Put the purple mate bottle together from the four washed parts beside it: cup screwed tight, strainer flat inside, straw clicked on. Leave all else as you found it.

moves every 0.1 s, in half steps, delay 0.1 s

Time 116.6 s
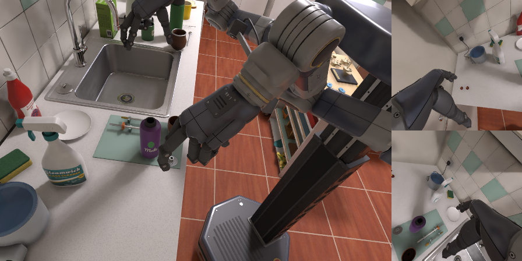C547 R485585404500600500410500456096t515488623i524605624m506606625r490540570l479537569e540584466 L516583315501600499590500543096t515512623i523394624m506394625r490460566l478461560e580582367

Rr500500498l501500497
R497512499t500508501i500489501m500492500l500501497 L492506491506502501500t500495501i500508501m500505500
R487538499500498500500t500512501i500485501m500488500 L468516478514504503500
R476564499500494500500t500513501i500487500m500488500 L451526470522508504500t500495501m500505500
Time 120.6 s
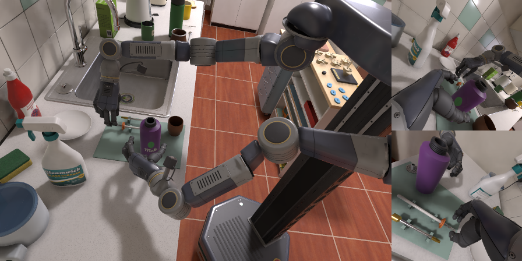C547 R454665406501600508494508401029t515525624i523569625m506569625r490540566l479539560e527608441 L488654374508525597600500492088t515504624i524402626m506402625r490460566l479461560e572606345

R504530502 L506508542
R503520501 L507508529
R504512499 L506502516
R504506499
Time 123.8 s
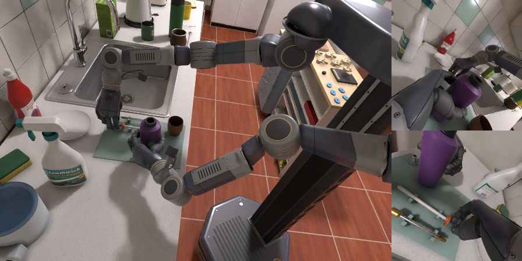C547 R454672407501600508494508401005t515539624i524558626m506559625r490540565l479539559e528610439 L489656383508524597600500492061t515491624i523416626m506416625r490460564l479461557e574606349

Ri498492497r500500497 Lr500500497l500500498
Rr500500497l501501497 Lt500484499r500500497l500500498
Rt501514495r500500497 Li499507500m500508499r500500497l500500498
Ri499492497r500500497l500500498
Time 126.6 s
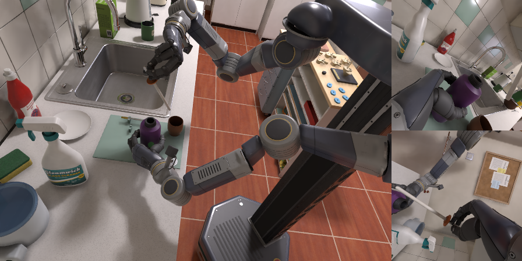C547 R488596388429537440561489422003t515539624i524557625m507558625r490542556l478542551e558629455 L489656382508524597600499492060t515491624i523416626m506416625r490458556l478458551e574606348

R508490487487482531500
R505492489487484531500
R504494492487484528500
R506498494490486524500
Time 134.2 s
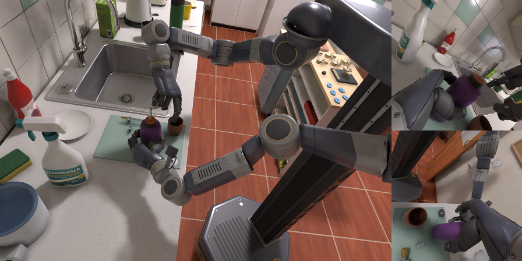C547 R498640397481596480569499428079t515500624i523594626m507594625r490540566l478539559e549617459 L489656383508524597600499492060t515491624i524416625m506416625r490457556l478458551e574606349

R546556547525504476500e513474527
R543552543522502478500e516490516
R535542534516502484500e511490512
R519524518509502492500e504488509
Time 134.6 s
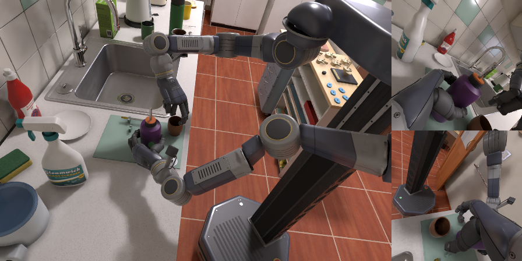C547 R508652407497600497567500426079t515500624i523594626m507594625r490540566l478539559e551611465 L489656383508524597600499492060t515491624i524416625m506416625r490457556l478458551e574606349

hold
R503498498
hold
R503502498
R504518499500498500500
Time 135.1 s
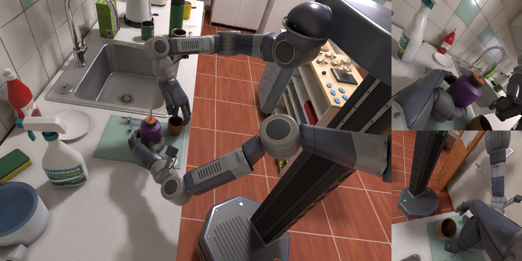C547 R509654409500600500566500425079t515500624i523594626m507594625r490540566l478539559e552610467 L489656383508524597600499492060t515491624i524416625m506416625r490457556l478458551e574606349

R503536501
R502550499502500499500
R503552498
R503540498500500500500
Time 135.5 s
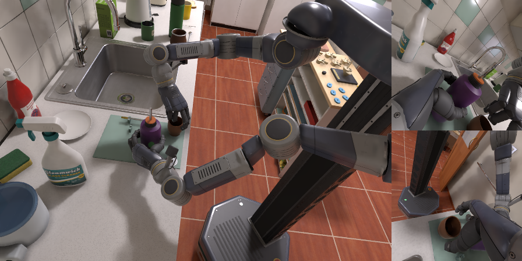C547 R509661409500600500567500426079t515500624i523594626m507594625r490540566l478539559e553613465 L489656383508524597600499492060t515491624i524416625m506416625r490457556l478458551e574606349

R502522499
R503508501
hold
hold
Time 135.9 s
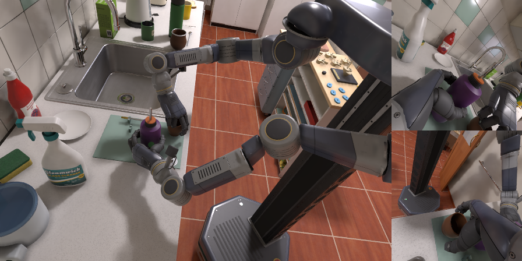C547 R509668409500600500567500426079t515500624i523594626m507594625r490540566l478539559e554616464 L489656383508524597600499492060t515491624i524416625m506416625r490457556l478458551e574606349

hold
Rt500505500i500497500m500495500 Lt500475497i499512499m501512498
Lt501470495i498515499m500515497
Rt500505500i500497500m500495500 Lt501468494i498516498m500517496
Rt500505500i500497500m500495500 Li499517498
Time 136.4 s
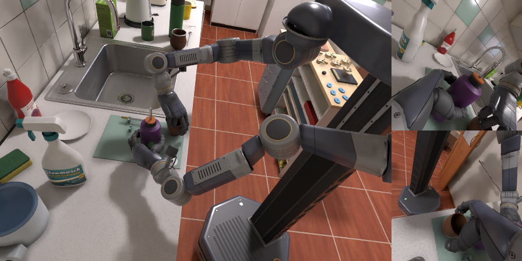C547 R509668409500600500567500426072t515503624i523591626m507590625r490540566l478539559e554616464 L489656383508524597600499492059t515490624i524417625m507416625r490457556l478458551e574606349

Rt500505500i500497500m500495500
Rt500505500i500496500m500495500
Rt500505500i500496500m500495500
Rt500504500i500496500m500495500
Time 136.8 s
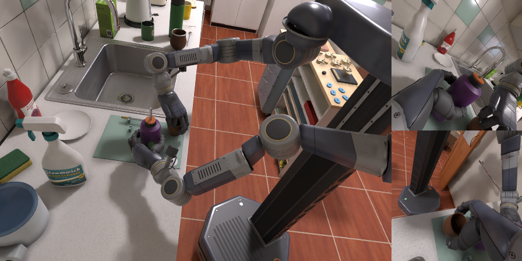C547 R509668409500600500567500426059t515510624i523586626m506583625r490540566l478539559e554616464 L489656383508524597600499492058t515490624i524417625m507417625r490457556l478458551e574606349

Rt500504500i500496500m500495500
Rt500499500i500496500m500501500
Ri500496500m500501500
Ri500496500
Ri500495500
Rt501511499i500496499m500495499r500500499l500500499
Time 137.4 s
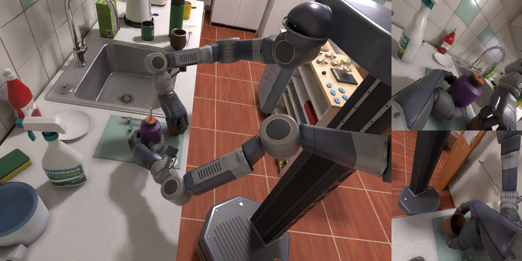C547 R509668409500600500567500426056t515510624i523580626m506582625r490540566l478539559e554616464 L489656383508524597600499492058t515490624i524417625m507417625r490457556l478458551e574606349

Rt501524497i499491499m500489498r500500497l501501498
Rt502532494i499487498m499486497l501501497
Ri499485498r500500497
Rt502531493i499482497m500484496r500500497l501500498
Rr500500497l500500498
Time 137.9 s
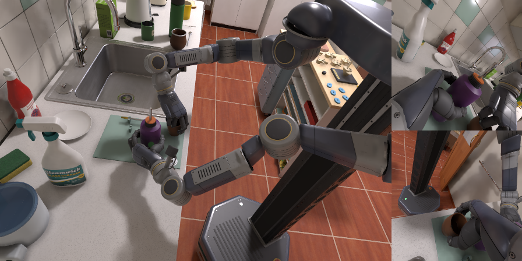C547 R509668409500600500567500426051t515514624i524580625m506580625r490540563l479540557e554616464 L489656383508524597600499492058t515490624i524417625m507417625r490457556l478458551e574606349

Ri498483497r500500497l500500498
hold
R503488498500496500500t503531493r500501497l500501498
R502472496500490500500e482480502
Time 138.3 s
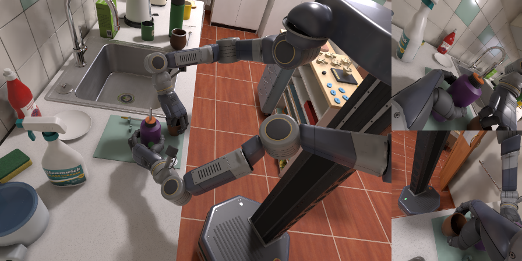C547 R509668409500600500567500426051t515514624i524579625m506580625r490540560l479540554e554616464 L489656383508524597600499492058t515490624i524417625m507417625r490457556l478458551e574606349

R499454491500488500500
R498436482500492500500r500501498l500501498
R495422474500494500500e466464496 Lt502469494
R493416468500496500500e457440500
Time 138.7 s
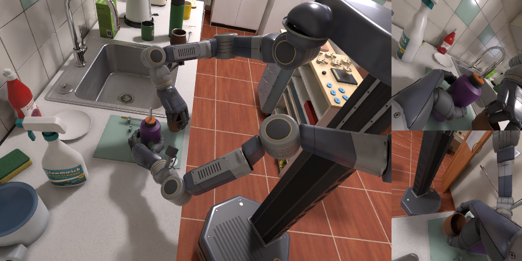C547 R508658407500600500572500431051t515513624i524579625m506580625r490541557l478541552e549611464 L489656383508524597600499492058t515490624i524417625m507417625r490457556l478458551e574606349

R493412464500498500500r499502499e456434498
R492412462500498500500e460446491
R490412463e457434486
R490412463500498500500e461432485
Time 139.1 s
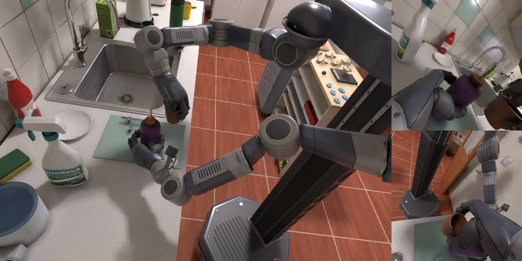C547 R506639400500600500574500433051t515513624i524579625m506580625r490543556l478542551e540598463 L489656383508524597600499492058t515490624i524417625m507417625r490457556l478458551e574606349

R487412463500496500500e463444477
R484414462500496500500e460434469
R473420460500494500500e460430462
R459432460500490500500e453444445 Le496500493
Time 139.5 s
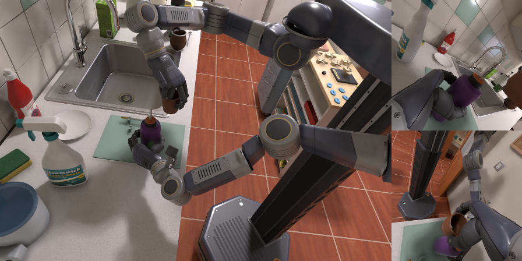C547 R503620391501600500576500434051t515513624i524579625m506580625r490543556l478542551e532583458 L489656383508524597600499492058t515490624i524417625m507417625r490457556l478458551e574606349

R448456462500488500500e453464433
R445486472500488500500e462480436
R458502485498490501500e473484453
R484502494
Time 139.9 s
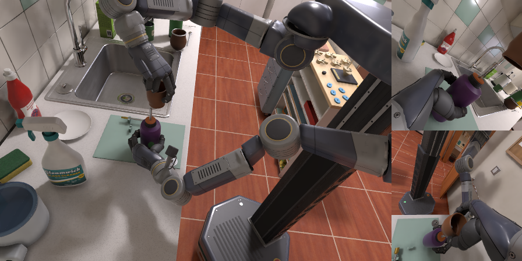C547 R491611384501600500581499441051t515513624i524579625m506580625r490543556l478542551e523574445 L489656382508524597600500492058t515490624i524417625m507417625r490457556l478458551e573606349

hold
R507500500501500502500
hold
R503504498501500502500
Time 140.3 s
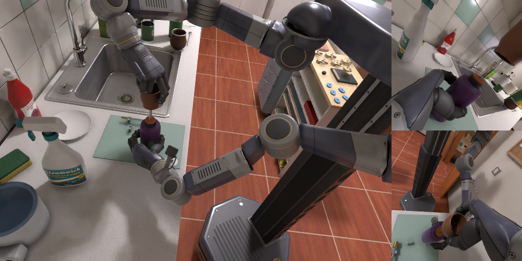C547 R489611383501600500582499443051t515513624i524579625m506580625r490543556l478542551e521573443 L489656383508524597600500492058t515490624i524417625m507417625r490457556l478458551e574606349

R502512499
R503520501501500502500
R504522499
R504524499
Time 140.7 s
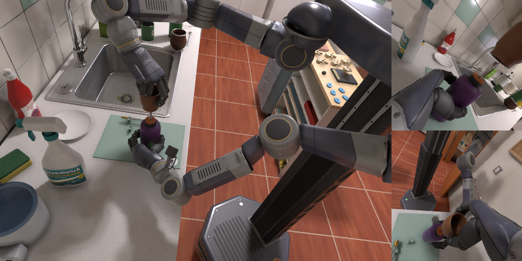C547 R489614383500600500582501443051t515513624i524579625m506580625r490543556l478542551e521574443 L489656383508524597600499492058t515490624i524417625m507417625r490457556l478458551e574606349

R504526499
R503528498
R503530498e499510498
R504532499
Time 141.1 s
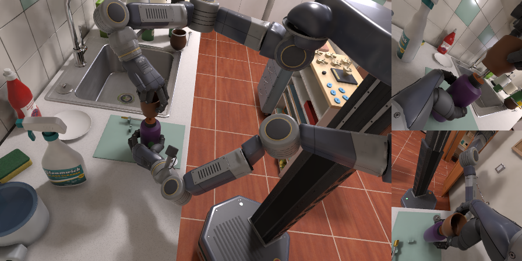C547 R489620383499600500582501443051t515513624i524579625m506580625r490543556l478542551e522578444 L489656383508524597600499492058t515490624i524417625m507417625r490457556l478458551e574606349

R503530501t504531493
R503524501
R503516498
R503510498
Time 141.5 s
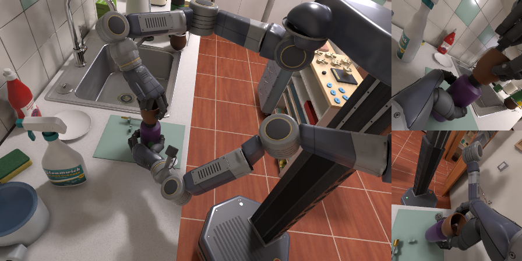C547 R489627383500600501582501443051t516513625i524579625m506579625r490543556l478542551e522581444 L489656383508524597600499492058t515490624i524417625m507417625r490457556l478458551e574606349

R503508498
R503510498
Rm500486497 Lt503469494m499517497
R502508499
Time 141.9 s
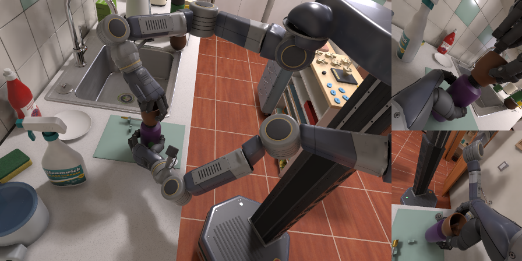C547 R489628383500600500582500443051t517513625i524579625m506578624r490543556l478542551e522582444 L489656382508524597600500492058t515490624i524417625m507417625r490457556l478458551e573606349

hold
Rt500532493m500487498
R502506499
R502500499
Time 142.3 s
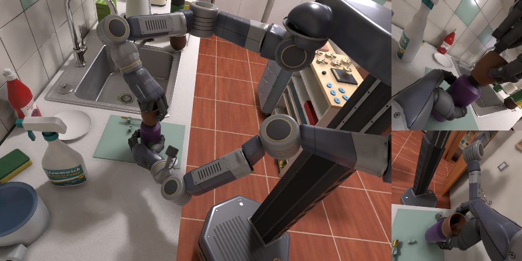C547 R489628383500600500582500443051t517513625i524579625m507579624r490543556l478542551e522582444 L489656382508524597600500492058t515490624i524417625m506417625r490457556l478458551e573606348

R502498499
R502496496
R504494495
hold
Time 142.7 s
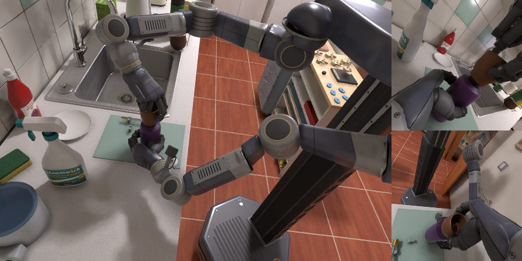C547 R488628383500600500582500443051t515513624i524579625m507579625r490543556l478542551e522582444 L489656383508524597600500492058t515490624i524417625m506417626r490457556l478458551e574606349

hold
R503496501
hold
R504498499
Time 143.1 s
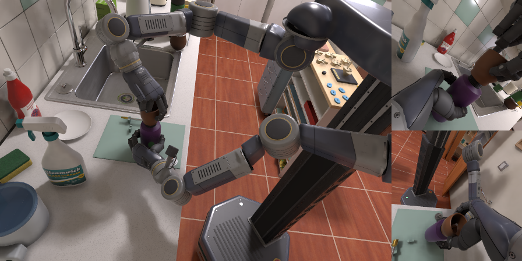C547 R489627383499600500582501443051t515513624i524579625m507579625r490543556l478542551e522581444 L489656383508524597600500492058t515490624i524417625m506417626r490457556l478458551e574606349

R506502501498500501500
R506504501497500502500
R504504499
R504506499
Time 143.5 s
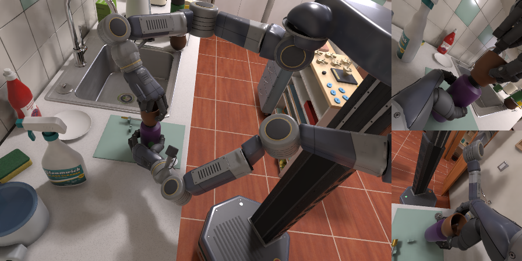C547 R489628383499600499582501443051t515513624i524579625m507579625r490543556l478542551e522582445 L489656383508524597600500492058t515490624i524417625m506417626r490457556l478458551e574606349

R503506498e497498495
R503504498
hold
hold
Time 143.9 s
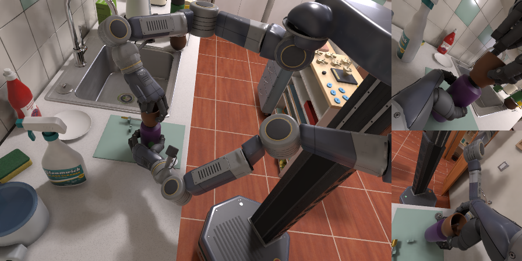C547 R489629383499600499582501443051t515513624i524579625m507579625r490543556l478542551e522582445 L489656383508524597600500492058t515490624i524417625m506417626r490457556l478458551e574606349

R502504499500532500500
R502504499500566500500e531510549
R500504500500588500500
R500504500501602502500t504532492i497484497m500485496e558506572
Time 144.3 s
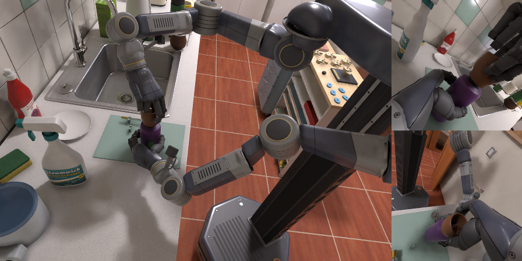C547 R489629383498600500552501415051t515513624i524579625m507579625r490543556l478542551e529583455 L489656383508524597600500492058t515490624i524417625m506417626r490457556l478458551e573606349

R500504500501608502500
R500504500500606500500e559478559
R499504498498598501500e547454545
R500504500498588501500e535436527
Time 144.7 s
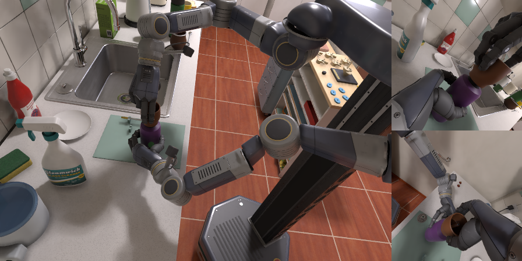C547 R488629383499600501486501401051t517513624i523579625m507579625r490543556l478542551e539581465 L489656383508524597600500492058t515490624i524417625m506417626r490457556l478458551e573606349

R500504500500580500500
R500504500500574500500t501532493m500486497e509422496
R501504502501570502500e499440488
R503504501500570500500e489484488
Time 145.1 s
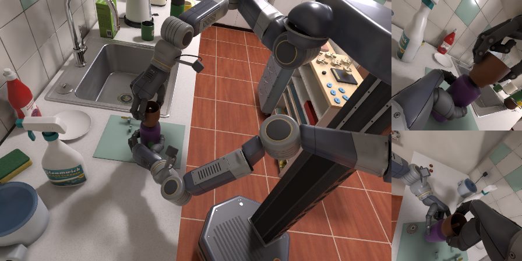C547 R488629383500600502429501430051t517513624i523579625m507579625r490543556l478542551e544563468 L489656383508524597600499492058t515489624i524417625m506417626r490457556l478458551e573606348

R501504502500576500500e473520482
R499504503500580500500
R499504503501590502500
R499504503503600501500
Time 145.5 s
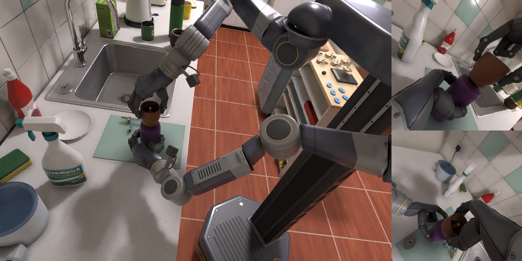C547 R488629383501600501401501483051t516513624i523579625m507579625r490543556l478542551e537564462 L489656383508524597600499492058t515490624i524417625m506417626r490457556l478458551e573606348

R501504502503606501500t500532493i498484498e426498415
R501504502503610501500e429502405
R502504503503602501500
R502504503503586501500e461496427
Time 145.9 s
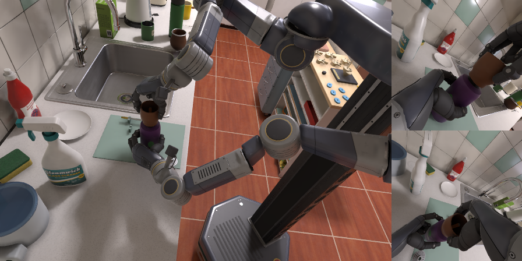C547 R488629383502600501413501550051t514513624i523578625m507579625r490543556l478542551e525564448 L489656383508524597600499492058t516489624i524417625m506417626r490457556l478458551e573606348

R504504502500558500500e479480447
R504504502500526500500
R504504502502508499500t505532493
Lt501469494
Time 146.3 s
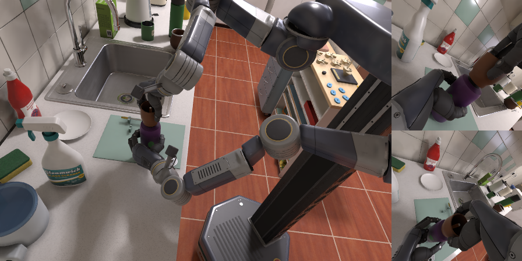C547 R488629383502600500435501576051t513513624i523578625m507579625r490543556l478542551e520562437 L489656383508524597600500492058t515490624i524417625m506417626r490457556l478458551e573606348

Rt504531494i498486498m500487497
Rt501515498i499493499m500494499
Rt499500500i500501500m500500501
Rt499499500i500502500m500502500
Rt499498500i500503500m500503500
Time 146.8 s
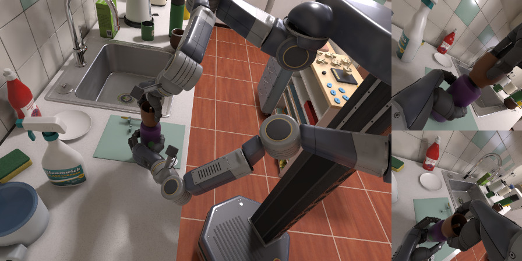C547 R488629383502600500436501577053t514511624i523579625m507579625r490543556l478542551e520562437 L489656383508524597600499492058t515490624i524417625m506417626r490457556l478458551e573606348

Rt500498500i500504500m500504500
Rt500493500i500508500m500508500r500498502l500499502
R503498501t501494500r500499504l500499503
Rt501497500r500497504l501497504
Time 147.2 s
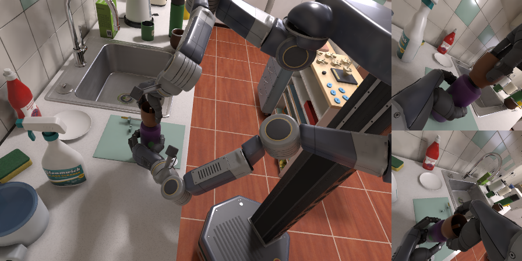C547 R488630384502600500436501577063t514506624i524584625m507585625r490543556l478541551e520563437 L489656383508524597600499492058t515490624i524417625m506417626r490457556l478458551e574606349

Rt501501500r500499506l501499505
Rr500499503
R503498498501482502500r500500502l501500503
R503498498500454500500r500500502l500500502
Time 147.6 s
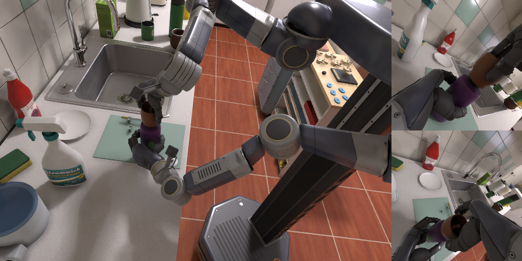C547 R488630384502600500436501577069t515504624i523588625m507589625r490540562l478539557e520563437 L489656383508524597600500492058t515490624i524417625m506417626r490457556l478458551e574606349

R504498499500428500500e529516565
R504498499498412501500r500500502l500500501
R504498499498404501500r500500502e557506585
R504496499498402501500
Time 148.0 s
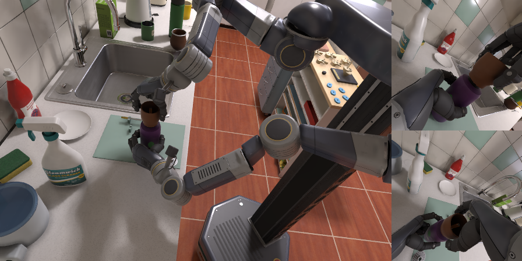C547 R488630384502600501407501537069t515504624i523588625m507589625r490540565l478539559e526564449 L489656383508524597600500492058t515490624i524417625m506417626r490457556l478458551e574606349

R503496498498406501500e567508575
R503498498498414501500
R503498498500420500500
R502498499499424498500
